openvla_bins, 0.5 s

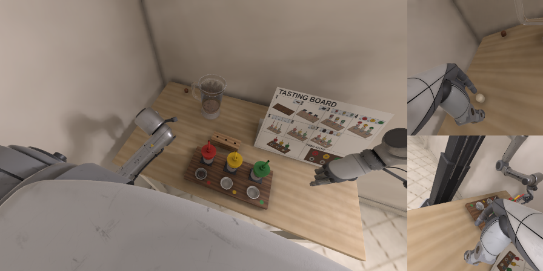R 440 172 589, 0 52 85, -99 14 -8, 40, tips 12 12 134, 16 90 136, 7 47 80, -11 44 71. L -215 -33 781, 0 53 85, 40 78 -49, 25, tips 14 -22 134, 17 -80 136, 7 -47 80, -11 -43 71. Base. Head 21 58. Camera 726, 0 -52 -85

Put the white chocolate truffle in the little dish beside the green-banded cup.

128 128 128 128 128 128 99 128 128 128 128 128 128 128 128 128 128 128 128 109 112 141 127 129 129 63 128 128 128 128 128 128 128 128 128 128 128 128 128 128 128 128 128
